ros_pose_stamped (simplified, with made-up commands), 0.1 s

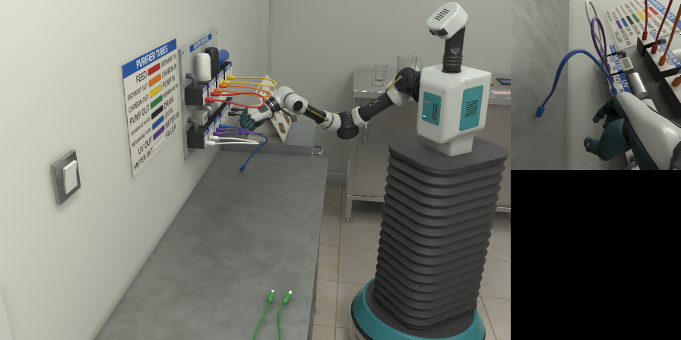R 616 -466 977, 48 -39 -79, 85 44 30, 17, tips 15 24 124, 15 69 126, 7 43 74, -10 41 66, -21 39 59. Base. Camera 1438 1318 1668, -40 -82 -40, -90 44 0
pose: {position: {x: 0.6159, y: -0.4661, z: 0.9773}, orientation: {x: 0.530, y: 0.783, z: -0.028, w: 0.324}}
gripper: {position: 0.0169}
thumb: {thumb_x: 0.0154, thumb_y: 0.0242, thumb_z: 0.1245}
index: {index_x: 0.0151, index_y: 0.0690, index_z: 0.1256}
middle: {middle_x: 0.0066, middle_y: 0.0433, middle_z: 0.0737}
ring: {ring_x: -0.0102, ring_y: 0.0405, ring_z: 0.0662}
little: {little_x: -0.0214, little_y: 0.0391, little_z: 0.0595}
base: {forward: 0.0000, left: 0.0000, turn_left: 0.000}

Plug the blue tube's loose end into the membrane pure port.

pose: {position: {x: 0.6208, y: -0.4608, z: 0.9434}, orientation: {x: 0.603, y: 0.764, z: -0.014, w: 0.229}}
gripper: {position: 0.0171}
thumb: {thumb_x: 0.0155, thumb_y: 0.0235, thumb_z: 0.1240}
index: {index_x: 0.0151, index_y: 0.0686, index_z: 0.1256}
middle: {middle_x: 0.0065, middle_y: 0.0439, middle_z: 0.0742}
ring: {ring_x: -0.0103, ring_y: 0.0406, ring_z: 0.0664}
little: {little_x: -0.0207, little_y: 0.0393, little_z: 0.0594}
base: {forward: -0.0002, left: 0.0001, turn_left: 0.000}
